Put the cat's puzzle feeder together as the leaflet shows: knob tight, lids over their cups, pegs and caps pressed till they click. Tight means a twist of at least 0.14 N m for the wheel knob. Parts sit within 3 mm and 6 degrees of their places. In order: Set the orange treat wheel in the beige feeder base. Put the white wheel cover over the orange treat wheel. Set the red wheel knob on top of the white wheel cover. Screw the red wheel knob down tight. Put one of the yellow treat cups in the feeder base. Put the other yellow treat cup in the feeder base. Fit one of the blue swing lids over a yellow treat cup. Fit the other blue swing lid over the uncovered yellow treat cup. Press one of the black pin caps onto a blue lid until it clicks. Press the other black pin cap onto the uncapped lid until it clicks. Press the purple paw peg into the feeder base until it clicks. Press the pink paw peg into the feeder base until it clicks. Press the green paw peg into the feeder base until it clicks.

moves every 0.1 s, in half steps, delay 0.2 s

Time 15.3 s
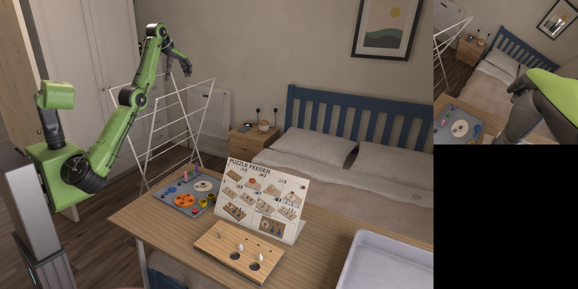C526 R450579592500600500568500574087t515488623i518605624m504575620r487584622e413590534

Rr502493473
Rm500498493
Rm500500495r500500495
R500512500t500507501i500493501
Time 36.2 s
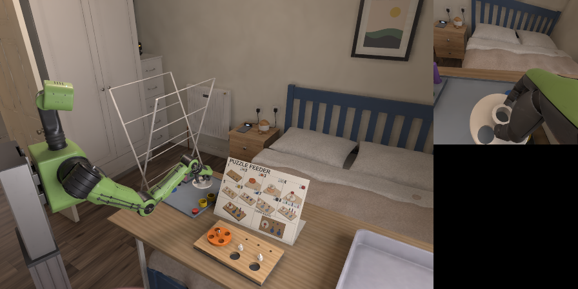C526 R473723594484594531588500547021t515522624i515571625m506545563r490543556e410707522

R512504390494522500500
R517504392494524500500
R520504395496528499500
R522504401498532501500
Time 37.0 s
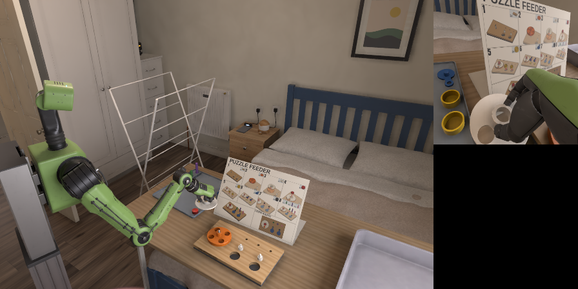C526 R480723549498595532600500506021t515522624i515571625m506545563r490543555e411720492

R526502412500536500500
R527502414500538500500
R529502415500538500500
R530502417498536501500
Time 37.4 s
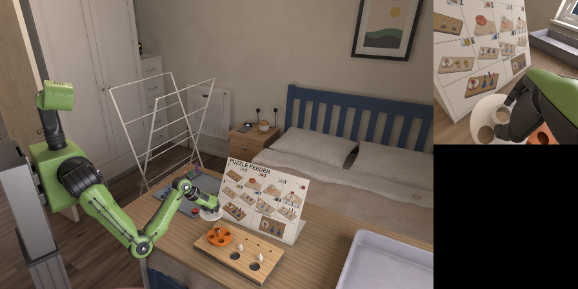C526 R486723530508594533598500478021t515522624i515571625m506545563r490543555e415720475

R528502422496534501500
R521504439496528501500
R516508460498518501500
R510516480496506501500
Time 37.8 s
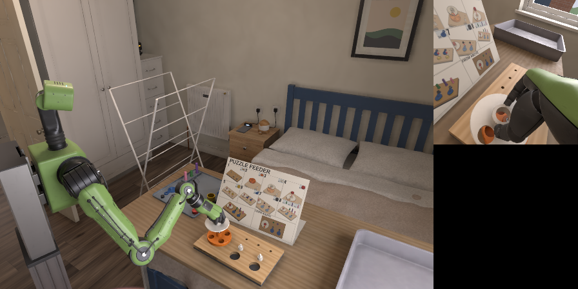C526 R492723512516594529588500453021t515522624i515571625m506545563r490543555e420716462

R504520492
R501516497
hold
hold
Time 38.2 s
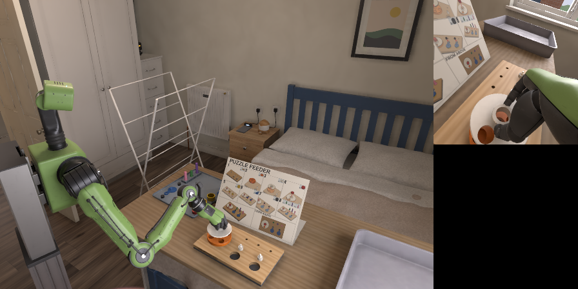C526 R494726508516595527586500449021t515522624i515571625m506545563r490543555e420715458

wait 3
R499502503
hold
hold
R498504505498498501500
R496506508498496501500
R498516507500496500500
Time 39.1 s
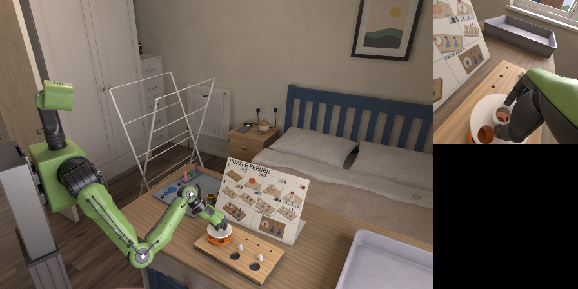C526 R494726508516595527586500449021t515522624i515571625m506545563r490543555e420715458

R499526504500496500500
R499532503500496500500
R499532503500496500500
R499528503500496500500
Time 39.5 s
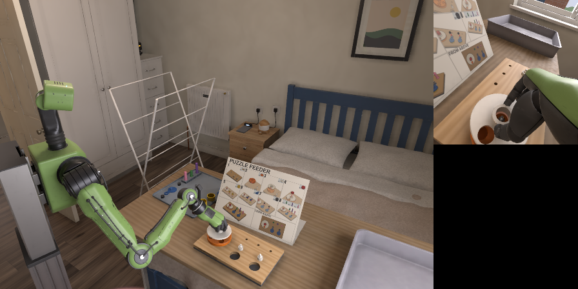C526 R494730509515595527588500452021t515522624i515571625m506545563r490543555e419716458

R499522503
R499514503
hold
hold
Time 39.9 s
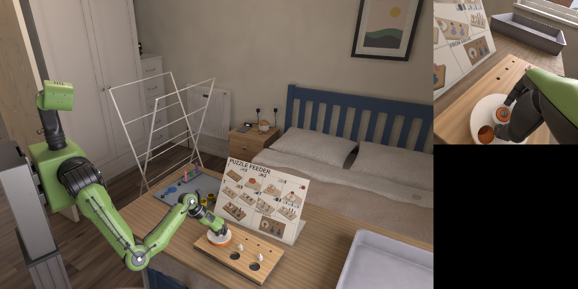C526 R494735509514595527589500454021t515522624i515571625m506545563r490543555e416717457

Rt501511498i501490498
Rt500504500i500497500
Rt500499500i500501500
Rt500498500i500502500
Rt500497500i500503500
Rt500496500i500504500
Rt500495500i500504500m500499505r500498504
Ri500503500m500498507r500499505
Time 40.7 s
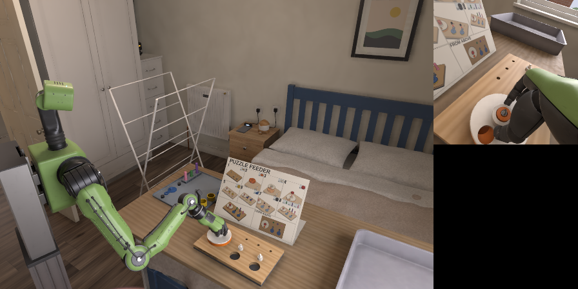C526 R494735509514595527589500454026t515519624i515574625m506545563r490543555e416717457

Rm500498507r500499505
Ri500501500m500500506r500499506
R499502503m500500505r500499505
R499494503r500499504
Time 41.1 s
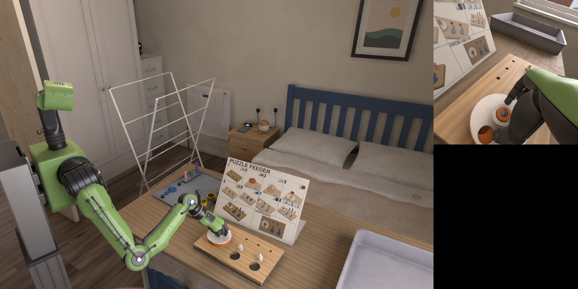C526 R494735509514595527589500454030t514515624i515578625m506543570r490542561e416717457

R498482505502502499500
R491466510507506495500
R484458514511506494500t500496500i500504500
R483466517499502504500t500494500i500506500
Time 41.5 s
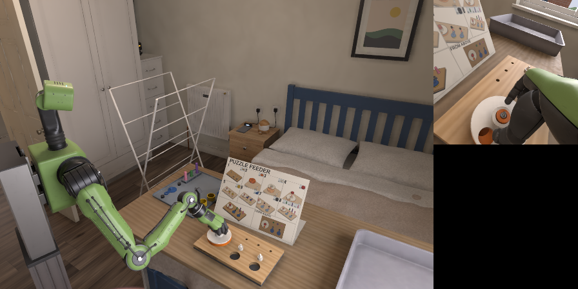C526 R493732509515595528588500452031t514515624i515578625m506543574r490540566e417717457

R485480518489496517500
R480488526485490522500
R472492529486486526500t501499500
R470498528486484526500
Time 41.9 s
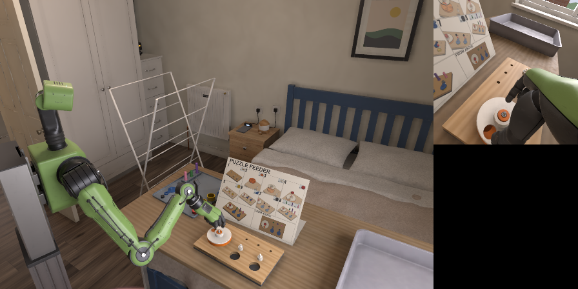C526 R490725512510596526588504453039t514510624i515584625m506543574r490540566e419716462

R471510525489484523500
R474530522496488514500
R478548516502492506500
R484544510503496501500
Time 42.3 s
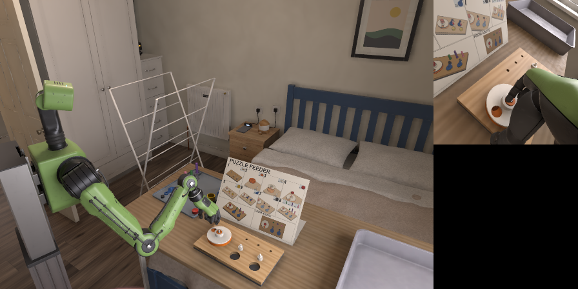C526 R482725518490598517591516462040t515509624i515584625m506543574r490540566e422716473

R493532505502498499500
R496522501
R492518496
R488510489500506500500
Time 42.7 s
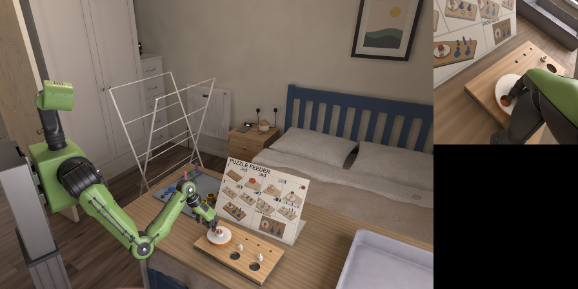C526 R480733519488598518592518465040t515509624i515584625m506543574r490540566e417719473

R484504480500512500500
R489502476500514500500
R495502474499516498500
R500506477500518500500
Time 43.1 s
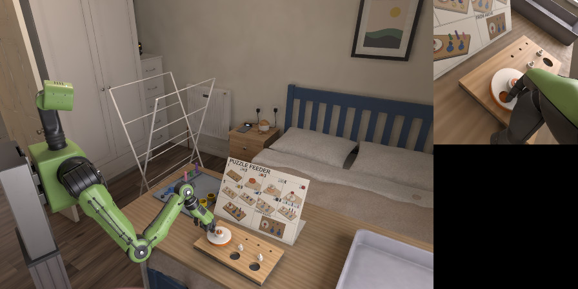C526 R477735516490598519590518460040t515509624i515584625m506543574r490540566e415720470

R503508480500516500500
R507508483500514500500
R509508484500514500500i500501500
R515508484500516500500
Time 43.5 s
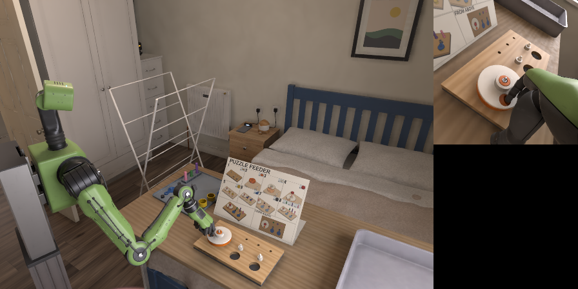C526 R478735511493598521584517449040t515509624i515584625m506543574r490540566e415720465

R520504484500518500500
R521502488500514500500
R518502491500510500500
R511496496500506500500i500502500
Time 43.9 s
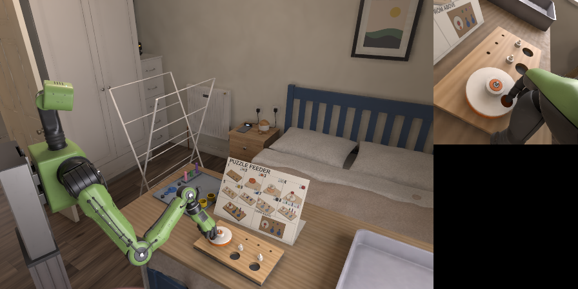C526 R481736507495598521578517439039t515509624i515583625m506543574r490540566e417719464

R504488499500504500500
R501484502500504500500
R499484503
hold
